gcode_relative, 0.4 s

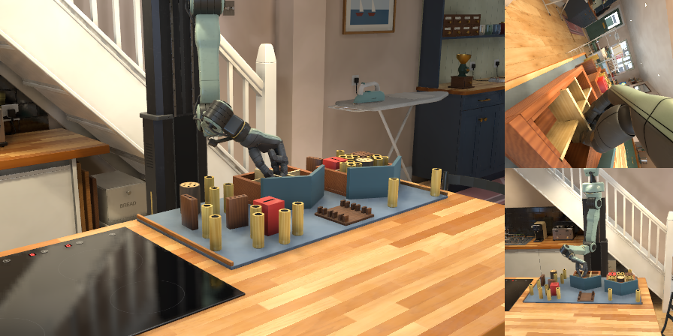R 526 -120 1017, 49 7 -87, 5 99 10, 2, tips 20 43 149, 31 64 150, 8 64 151, -14 51 68. Base. Camera 1712 -1405 1494, -69 68 -25, 71 71 0

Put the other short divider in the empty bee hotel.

G91 G1 X-0.9 Y0.0 Z-12.1 A0.0 B-0.2 C0.0 S0.0
